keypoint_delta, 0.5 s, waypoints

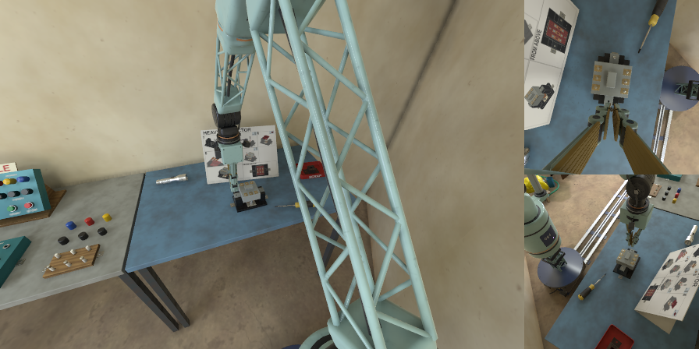R -130 591 671, 0 100 -1, 32 -1 -95, 7. Base. Head -20 38. Camera 725, 0 61 79, 100 0 0

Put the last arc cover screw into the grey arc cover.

R504526511503499496498500509 B500500500
